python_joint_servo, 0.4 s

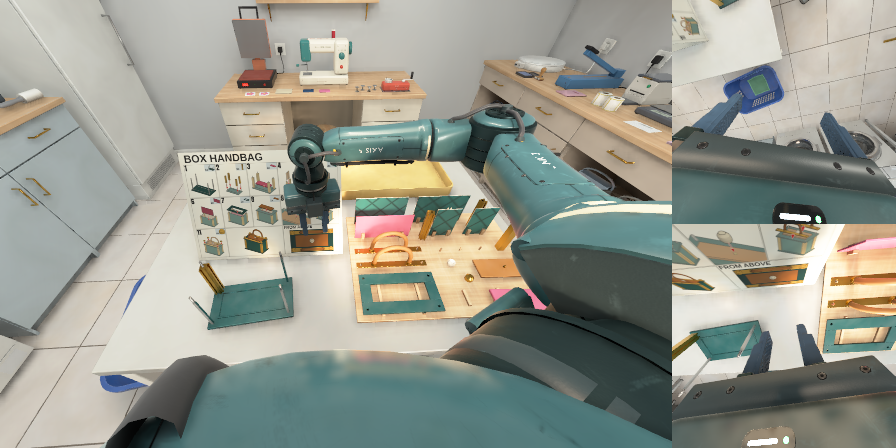R joints 84 43 -92 100 -95 85 74, 467 -187 166, 0 0 -100, -30 -96 0, 36. L joints 130 55 -111 80 -70 105 -119, 476 377 426, 0 0 -100, -61 79 -1, 110. Torso joints 476. Base. Head -29 46. Camera 100 -39 585, 61 -34 -72, -49 -87 0
right.servo_j([1.460, 0.756, -1.604, 1.743, -1.666, 1.477, 1.293])
right.gripper.move(0.036)
left.servo_j([2.261, 0.963, -1.946, 1.392, -1.228, 1.835, -2.079])
left.gripper.move(0.110)
torso.move(0.476)
base.move(0.000, 0.000, 0.000)
head.move(-0.510, 0.801)

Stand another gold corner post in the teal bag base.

right.servo_j([1.446, 1.072, -1.599, 1.817, -1.655, 1.458, 1.024])
left.servo_j([2.260, 0.964, -1.946, 1.394, -1.230, 1.833, -2.079])
head.move(-0.508, 0.801)
